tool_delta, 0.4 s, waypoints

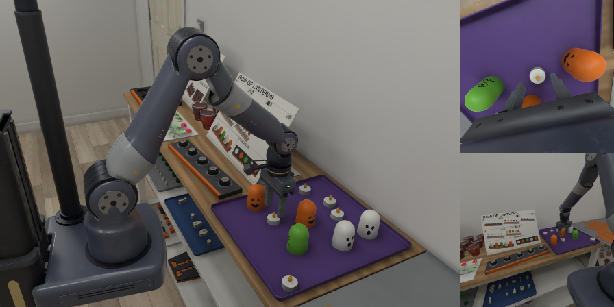R 145 680 909, 0 100 0, -45 0 89, 54. Base. Camera 738, 1 48 87, 100 -2 0

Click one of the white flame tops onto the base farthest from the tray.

R498500538500500500500 B500500500
